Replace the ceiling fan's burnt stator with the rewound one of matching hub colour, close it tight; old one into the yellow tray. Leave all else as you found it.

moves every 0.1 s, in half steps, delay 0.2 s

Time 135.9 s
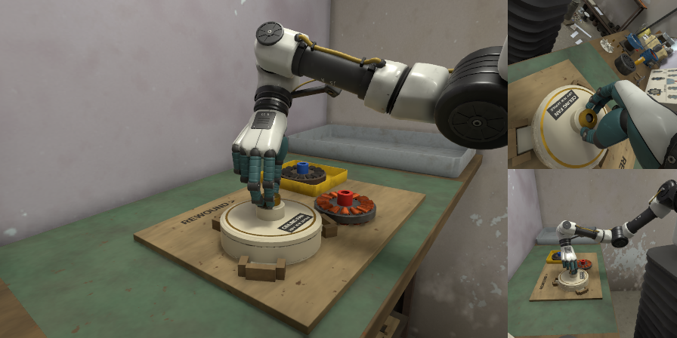C518 R505553376500600499463500407029t515525625i524569626m506569625r490540566l478539559e570513349

Rt505541481i497479492m499481491r500500497
Rt505542480i497477492m499481491l501500497
R500496497501514501500t505540482m500481492r500500497
R500494497501548501500t505537483r500500497l501500498
R500496497500580500500t504534486i498481494m499484494l500500498
R500496497500598500500t503528490i499484496m499487496r500500497l500500498
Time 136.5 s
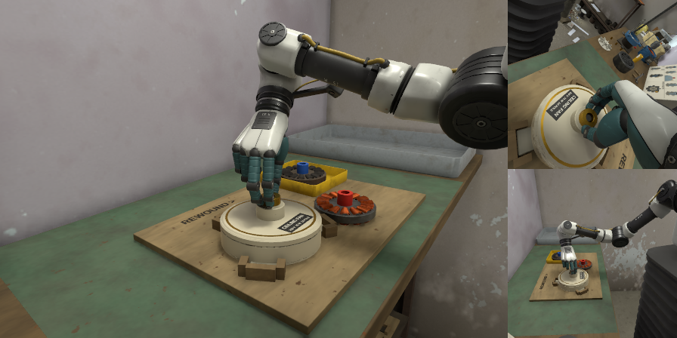C518 R505553376500600500450500413025t515527624i523568625m507567624r490540562l479539556e576513350

R500496497500604500500t502520494i499488497m499491497l500500498
R499496496500602500500t501516496i498490498m500493498r500501497l500501498
R497496497500600500500t502511497i498493498m500495498r500501497l500501498
R497496497501600501500t502509498i499494499m500496499l500501498
R497496497501602501500r500501498
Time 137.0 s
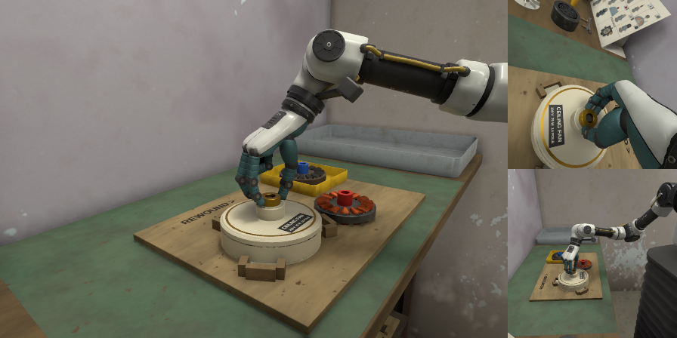C518 R506553376501600500401501484027t514526624i524568626m506567625r490541558l478540553e599513347

R497498497500602500500t503514496i499493498m500495498l500501499
R496498498500604500500t503521494i498490497m500492497r499502499
R496496498501608499500t503520494
R496496498501610499500t504525492i498488496m500491496
R496498498500612497500t505527491i498487496m500490496
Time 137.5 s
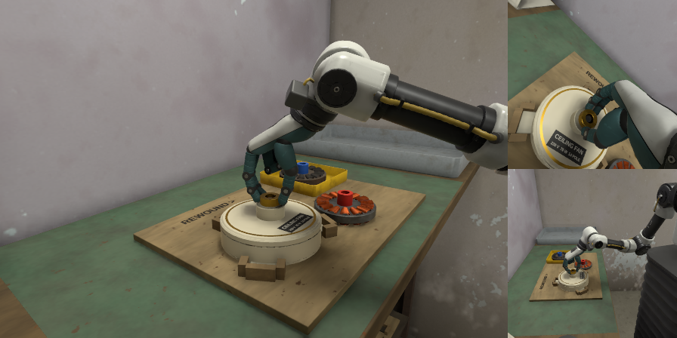C518 R506553376499600500428500570026t514525624i524567625m506567625r490543556l478542551e590530323

R497498500500614497500
R496496498500614497500t505528490m499489496
R496496498500614497500m499490496
R496496498500588497500t505526491
R497496500500546497500t506525492i498488497m500491497
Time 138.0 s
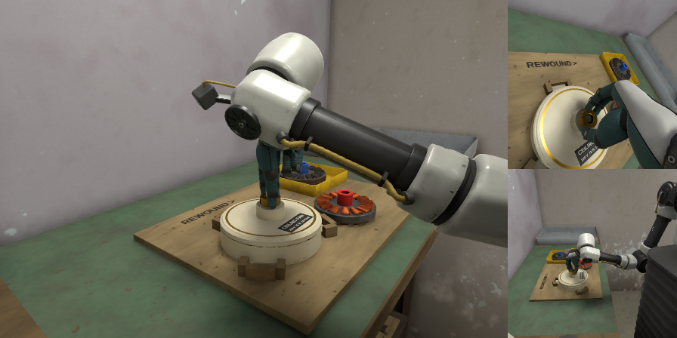C518 R506553376499600500522500598026t513526624i524567625m506566624r489543556l478542551e562532308

Rt506524493i498489497
Rt506522493i498490497m500492497
Rt506520494i498491497m500494498
Rt504515497i499494499m500496499
R496496498500498500500t501505499i500498499m500499499
